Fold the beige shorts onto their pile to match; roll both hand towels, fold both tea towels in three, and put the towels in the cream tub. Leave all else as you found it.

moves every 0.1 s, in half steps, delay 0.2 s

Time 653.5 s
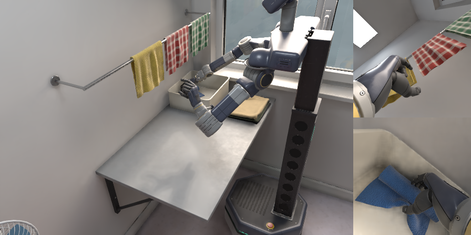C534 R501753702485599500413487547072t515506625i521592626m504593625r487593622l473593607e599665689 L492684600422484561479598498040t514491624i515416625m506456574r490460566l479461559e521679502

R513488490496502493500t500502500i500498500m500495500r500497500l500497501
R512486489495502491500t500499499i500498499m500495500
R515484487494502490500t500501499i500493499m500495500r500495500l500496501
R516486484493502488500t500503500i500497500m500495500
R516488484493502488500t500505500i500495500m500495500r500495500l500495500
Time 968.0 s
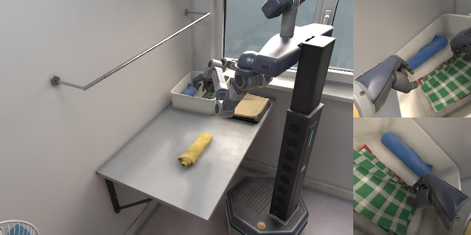C534 R541754712503600494404505528004t515533624i516560626m506544574r490540566l479539560e620709657 L521726670502600508584503446013t515472625i515434625m506456575r490460566l479461560e549712580

R488498475 L480484474510490501500
R487498473 L471490459510490501500t500505500i499495500
R487498473 L462492443510490501500
R487496473 L455492431512490500500t500507500i500494500
R488496475 L453492423512490500500t500503500i500497500
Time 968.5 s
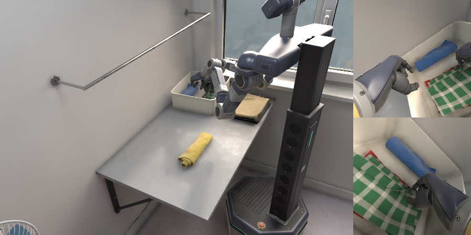C534 R538754707503600494404504528004t515533624i516560626m506544574r490540566l479539560e620711654 L516720663498599517588510453021t515478625i515428625m506456575r490460566l479461560e549714577

R490500475 L451494420510490501500t500507500i500493500
R490500475 L451496420510490501500t500503500i500497500
R491498477 L454498420510490501500t500508500i500493500
R491498477 L457498426508492502500t500503500i500498500
R490498475 L462500430504496500500t500507500i500493500
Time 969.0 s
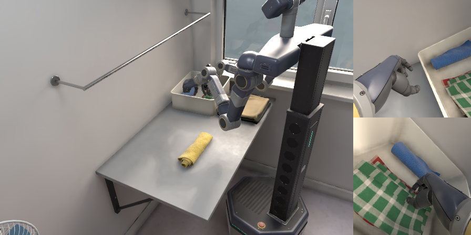C534 R535754700503600494404504528004t515533624i516560626m506544574r490540566l479539560e620712651 L502719642495596527592515464032t514485625i515420625m506456575r490460566l479461560e553720562

R490498475 L466504430501500497500t500503500i500497500
R491500477 L471508426498504497500t500507500i500493500
R491500477 L476510423495504496500t500504500i500497500
R491498477 L480514421t500507500i500494500
R491498477 L483518419498502497500
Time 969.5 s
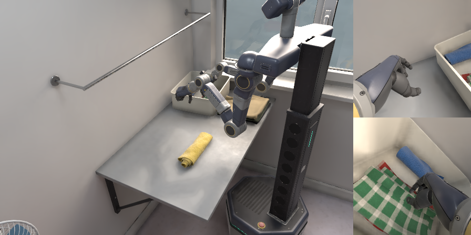C534 R532754694503600494404504528004t515533624i516560626m506544574r490540566l479539560e620713649 L492720622496596529592514465044t514494625i515412625m506456575r490460566l479461560e559723552

R493498476 L488520419497504495500t500506500i500494500
R493500476 L491520420497504495500i500495500
R491500477 L493520423498504497500t500505500i500494500
R491498477 L496520426498504497500t500505500i500496500
R491498477 L501520430496504498500t501505500i501496500
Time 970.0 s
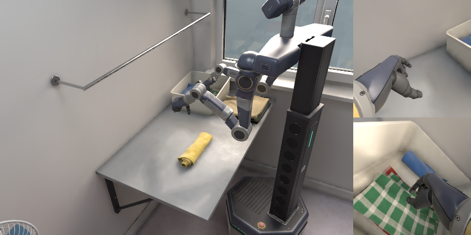C534 R529754687503600494404504528004t515533624i516560626m506544574r490540566l479539560e619714647 L488725600501596527592509462057t514502625i515404625m506456575r490460566l479461560e567724546

R491498477 L506518434496504498500t501504499i501496499
R491498477 L510518437495504496500
R490500475 L512518440493506495500t500502499i500498499
R489500474 L517516442493508495500
R488498475 L523514440493508495500t500503499i500494498
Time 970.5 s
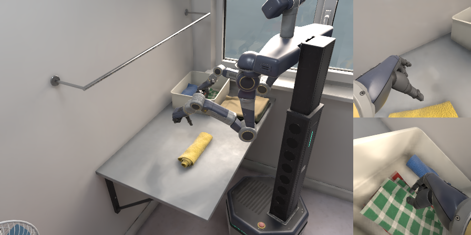C534 R527754681503600494404504528004t515533624i516560626m506544574r490540566l479539560e619715645 L490731581505597523590505457065t515508624i516401626m506456575r490460566l479461560e573724544

R488498475 L529514442493506495500
R488498472 L531516443493506495500
R488500472 L537516444493508495500t500502500i500495499
R488500475 L536514451493508495500t500501500
R494498485 L524508470
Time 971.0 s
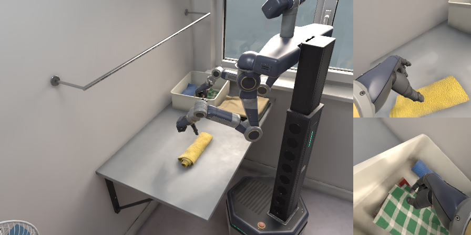C534 R523754674503600494404504528004t515533624i516560626m506544574r490540566l479539560e618715643 L497736565511598516587498451069t515511623i516398625m506456575r490460566l479461560e578724544

R500498496
L502500499
hold
hold
hold
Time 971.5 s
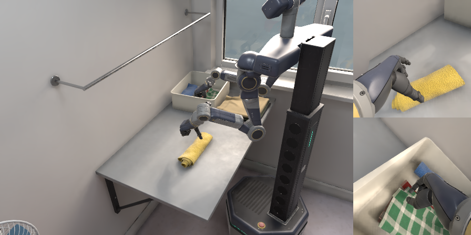C534 R521754671503600494404504528004t515533624i516560626m506544574r490540566l479539560e617715642 L501737559513598513586495449072t515512623i516394623m506456575r490460566l479461560e581723544

hold
R503500501
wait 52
R506484503503504501500t500498500i499502500
R509470508506508503500t500496500i499504500
R511470515509508504500
R513478518508508502500t500497500i500503500e510504506
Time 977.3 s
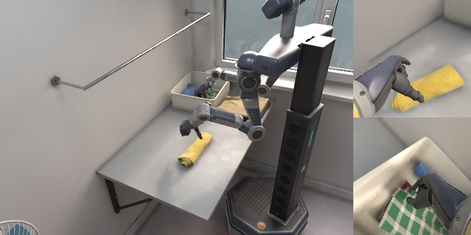C534 R522753672503600495404504529005t515533624i516561626m506544574r490540566l479539560e617715642 L501737559513598513586495449072t515512623i516394623m506456575r490460566l479461560e581723544

R518488527505508501500t500496500i500504500
R523494540504506502500
R527496554502504503500t500495500i500506500
R533498564503504501500t500497500i500503500
R537498571503506501500t500494500i500506500
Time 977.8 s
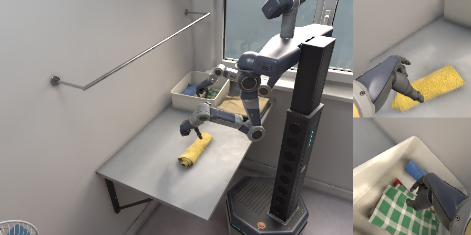C534 R526748679499600501407499536013t515527624i515566625m506544574r490540566l479539560e620716643 L501737559513598513586495449072t515512623i516394623m506456575r490460566l479461560e581723544

R536498574504506502500t500497500i499503500
R535498572504506502500t500494500i499506500
R534498566504506502500t500497500i500503500
R529498555504504502500t500494500i500506500
R524500542503504501500
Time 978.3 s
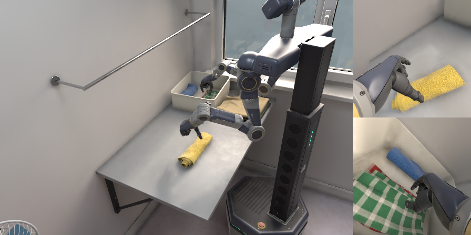C534 R534748699498600504409497541023t515521624i515573626m506544574r490540566l479539560e623716647 L501737559513598513586495449072t515512623i516394623m506456575r490460566l479461560e581723544

R517504529
R513512518
R510520510
R508524507
R505516504
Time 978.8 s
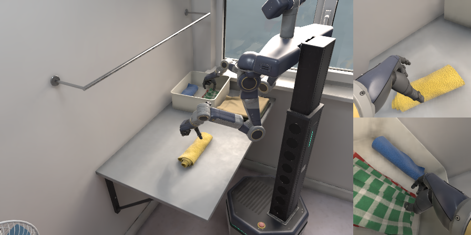C534 R540749710497600505410495543031t515515624i515579626m506544574r490540566l479539560e624715649 L501737559513598513586495449072t515512623i516394623m506456575r490460566l479461560e581723544

hold
hold
R501498497
hold
hold
hold
R501498497
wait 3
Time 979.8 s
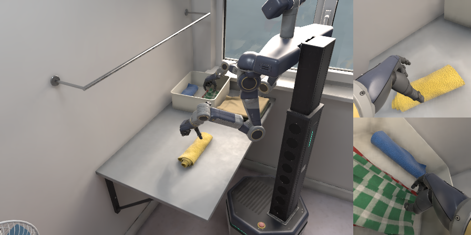C534 R541753711497600506410495544031t515515624i515579625m506544574r490540566l479539560e624715649 L501737559513598513586495449072t515512623i516394623m506456575r490460566l479461560e581723544

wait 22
R500506500
R498514501
R498514501
R496508500
R492502502
R489498504
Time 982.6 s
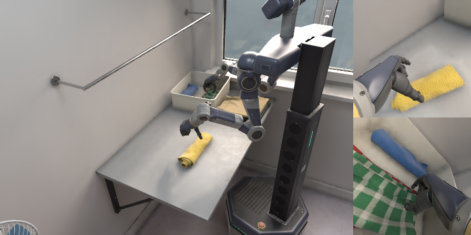C534 R540755711497600505410495544031t515515624i515579625m506544574r490540566l479539560e624715649 L501737559513598513586495449072t515512623i516394623m506456575r490460566l479461560e581723544

R486498504
R484500505
R485498502
R487496498
R493498492
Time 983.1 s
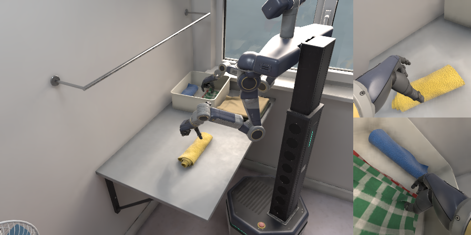C534 R537756712497600505410495544031t515515624i515579625m506544574r490540566l479539560e621713651 L501737559513598513586495449072t515512623i516394623m506456575r490460566l479461560e581723544

R495500487
R492500482
R490500478
R490500475
R489498474
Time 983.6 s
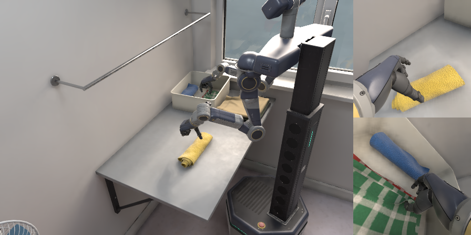C534 R533755710497600505410495544031t515515624i515579625m506544574r490540566l479539560e620713651 L501737559513598513586495449072t515512623i516394623m506456575r490460566l479461560e581723544

R488498475
R488498475
R489498474
R490500475
R491500477
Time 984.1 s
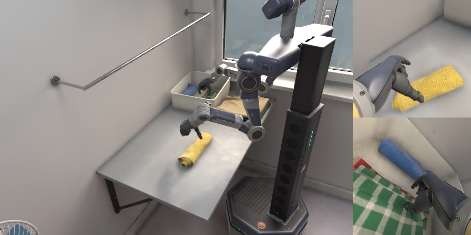C534 R530755703497600506410495544031t515515624i515579625m506544574r490540566l479539560e620714648 L501737559513598513586495449072t515512623i516394623m506456575r490460566l479461560e581723544

R490498475
R490498475
R490498475
R490498475
R491500477
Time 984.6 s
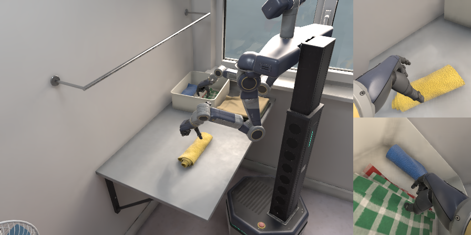C534 R527756697497600506410495544031t515515624i515579625m506544574r490540566l479539560e619715646 L501737559513598513586495449072t515512623i516394623m506456575r490460566l479461560e581723544

R496500486
R499498494
hold
hold
hold
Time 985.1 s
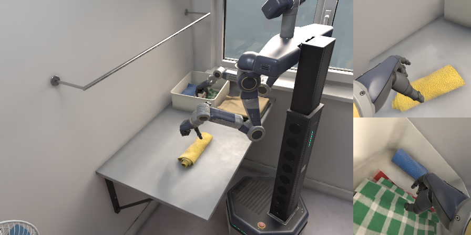C534 R525756692497600506410495544031t515515624i515579625m506544574r490540566l479539560e619715644 L501737559513598513586495449072t515512623i516394623m506456575r490460566l479461560e581723544

hold
R503498501
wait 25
R508488502
R514478508
R519478512
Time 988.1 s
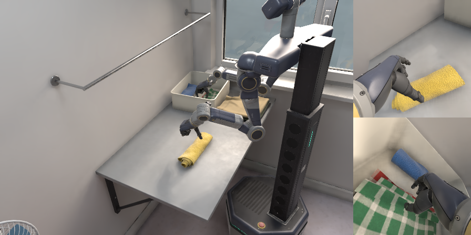C534 R525755692497600506410495543031t515515624i515579625m506544574r490540566l479539560e619715644 L501737559513598513586495449072t515512623i516394623m506456575r490460566l479461560e581723544

R522484517
R528492528
R532498539
R539500551
R542500557
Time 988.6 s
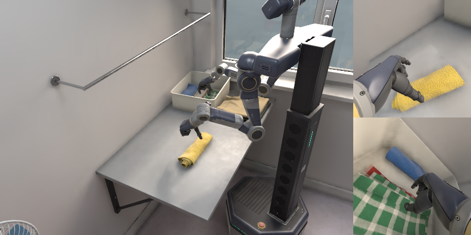C534 R531751698497600506410495544031t515515624i515579625m506544574r490540566l479539560e621716645 L501737559513598513586495449072t515512623i516394623m506456575r490460566l479461560e581723544

R538500550
R529502539
R519508524
R511514515
R504516507
